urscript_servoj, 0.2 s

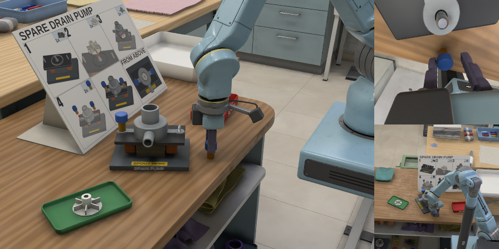R joints -46 34 8 117 -17 34 20, 340 350 37, 0 0 -100, 52 -85 0, 40. Torso joints 506. Camera -48 1151 547, 43 -78 -46, -87 -49 1
servoj([-0.7951, 0.5904, 0.1333, 2.0492, -0.3049, 0.5860, 0.3409])
rq_move(113)
set_torso([0.506])

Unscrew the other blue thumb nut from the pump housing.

servoj([-0.7947, 0.5807, 0.1362, 2.0459, -0.3063, 0.6004, 0.3357])
